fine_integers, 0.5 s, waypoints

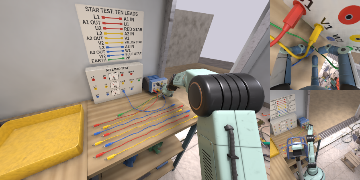R 600 -323 876, 57 -23 -79, 5 -95 31, 19, tips 0 -18 133, 15 9 132, -16 9 133. Base. Head -24 30. Camera 101 173 1307, 79 -35 -51, -41 -91 0
59969,-32309,87627,27197,2032,8493,1942,0,-1793,13261,1510,862,13244,-1563,853,13282,0,0,0,-4203,5321

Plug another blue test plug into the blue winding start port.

57961,-31412,90427,27209,2043,8472,1954,0,-1720,13283,1548,922,13303,-1522,895,13293,-17,-21,1,-4187,5325
